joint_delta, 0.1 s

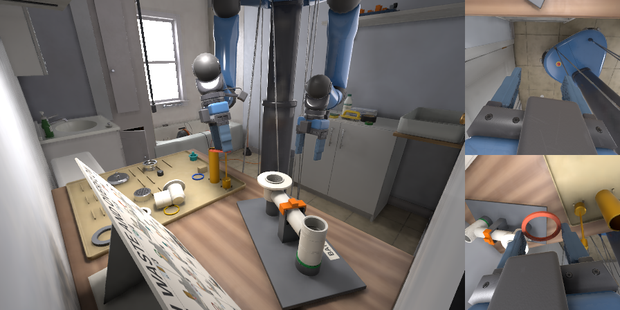R joints -10 9 110 13 -108 64, 497 -92 1039, 15 24 -96, -72 -63 -27, 62. L joints -15 -22 130 0 -101 -25, 308 154 971, 12 -3 -99, -64 -77 -5, 70. Torso joints 816. Base. Camera 1064 120 1268, -88 -28 -39, -30 95 -1

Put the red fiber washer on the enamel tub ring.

R454572398517518589490 B500500500
